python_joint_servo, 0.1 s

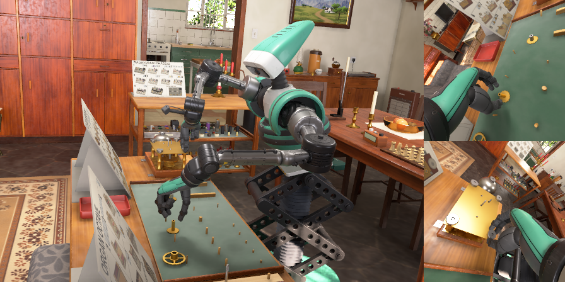R joints 126 -3 -109 83 107 -110 168, 464 26 115, -1 0 -100, 1 -100 0, 16, tips 16 30 124, 23 62 125, 5 60 124, -10 43 56, -22 41 51. L joints 33 82 -16 81 110 -64 -49, 529 504 62, 0 0 -100, -81 58 0, 30, tips 15 -24 124, 24 -69 125, 6 -69 125, -10 -40 66, -22 -39 60. Torso joints 135. Base. Camera 603 1579 595, -15 -95 -27, -99 13 8
right.servo_j([2.206, -0.054, -1.898, 1.451, 1.864, -1.925, 2.940])
right.gripper.move(0.016)
right.move_thumb(0.016, 0.030, 0.124)
right.move_index(0.023, 0.062, 0.125)
right.move_middle(0.005, 0.060, 0.124)
right.move_ring(-0.010, 0.043, 0.056)
right.move_little(-0.022, 0.041, 0.051)
left.servo_j([0.572, 1.438, -0.275, 1.416, 1.912, -1.111, -0.849])
left.gripper.move(0.030)
left.move_thumb(0.015, -0.024, 0.124)
left.move_index(0.024, -0.069, 0.125)
left.move_middle(0.006, -0.069, 0.125)
left.move_ring(-0.010, -0.040, 0.066)
left.move_little(-0.022, -0.039, 0.060)
torso.move(0.135)
base.move(0.000, 0.000, 0.000)

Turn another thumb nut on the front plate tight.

right.servo_j([2.383, -0.181, -2.145, 1.329, 2.234, -1.798, 3.022])
right.gripper.move(0.001)
right.move_thumb(0.018, 0.046, 0.119)
right.move_index(0.022, 0.053, 0.122)
right.move_middle(0.005, 0.053, 0.121)
right.move_ring(-0.011, 0.043, 0.056)
left.servo_j([0.563, 1.445, -0.267, 1.420, 1.918, -1.109, -0.848])
left.move_thumb(0.015, -0.025, 0.124)
left.move_index(0.023, -0.069, 0.126)
left.move_middle(0.006, -0.068, 0.125)
torso.move(0.134)
